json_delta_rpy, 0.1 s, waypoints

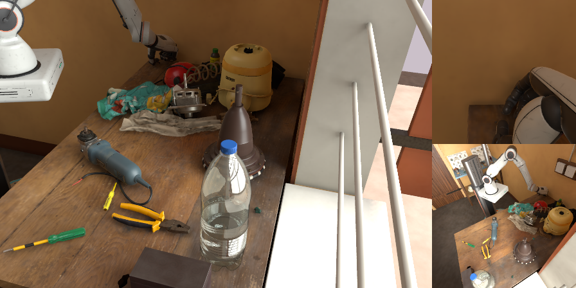R 557 433 771, -8 38 -92, 78 59 18, 2, tips 25 50 154, 26 84 156, 9 62 105, -14 57 94, -31 56 85. Base. Camera 535 -1341 1511, 14 81 -56, 99 -15 3

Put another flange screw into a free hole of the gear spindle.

{"arm": {"position": {"x": 0.7, "y": 0.8, "z": -1.0}, "grip": 0.01, "thumb": {"thumb_x": 0.1, "thumb_y": 0.1, "thumb_z": 0.0}, "index": {"index_x": -0.1, "index_y": -0.2, "index_z": 0.0}, "middle": {"middle_x": -0.1, "middle_y": 0.2, "middle_z": 0.3}, "ring": {"ring_x": -0.1, "ring_y": 0.1, "ring_z": 0.0}, "little": {"little_x": 0.3, "little_y": 0.0, "little_z": 0.2}}, "base": {"forward": 0.2, "left": 0.4, "turn_left": 0.0}}
